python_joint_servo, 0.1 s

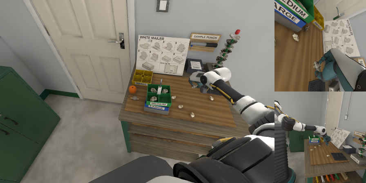R joints -4 63 83 63 -41 -35, 433 -624 94, 12 -37 -92, 94 35 -2, 17, tips 14 23 124, 15 66 125, 6 45 62, -10 42 56, -22 42 51. Torso joints 445. Base. Head -24 49. Camera 61 -39 694, 60 -26 -76, -41 -91 0
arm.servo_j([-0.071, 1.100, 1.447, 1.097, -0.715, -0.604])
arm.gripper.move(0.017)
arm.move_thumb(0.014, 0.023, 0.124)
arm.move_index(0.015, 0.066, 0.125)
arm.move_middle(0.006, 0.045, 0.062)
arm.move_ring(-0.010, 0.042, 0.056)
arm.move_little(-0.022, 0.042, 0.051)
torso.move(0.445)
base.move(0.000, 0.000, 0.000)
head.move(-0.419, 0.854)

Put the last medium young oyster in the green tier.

arm.servo_j([-0.106, 1.188, 1.483, 1.218, -0.703, -0.652])
arm.gripper.move(0.002)
arm.move_thumb(0.015, 0.032, 0.122)
arm.move_index(0.016, 0.056, 0.123)
arm.move_middle(0.006, 0.045, 0.063)
arm.move_ring(-0.010, 0.042, 0.057)
